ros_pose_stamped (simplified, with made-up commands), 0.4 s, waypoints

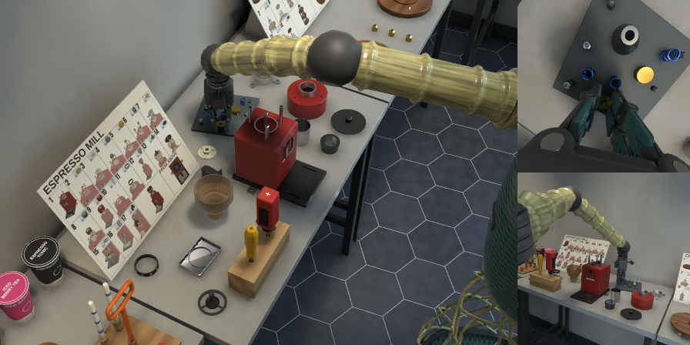R 906 -407 33, 0 -1 -100, -97 -26 0, 19. Base. Camera 485 972 1452, 14 -64 -75, -98 -21 0
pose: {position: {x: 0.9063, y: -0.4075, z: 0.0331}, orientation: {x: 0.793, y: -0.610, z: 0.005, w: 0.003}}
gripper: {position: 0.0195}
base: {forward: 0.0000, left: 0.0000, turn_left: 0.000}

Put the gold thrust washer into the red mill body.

pose: {position: {x: 0.8904, y: -0.3946, z: 0.1805}, orientation: {x: 0.848, y: -0.529, z: 0.004, w: 0.002}}
gripper: {position: 0.0165}
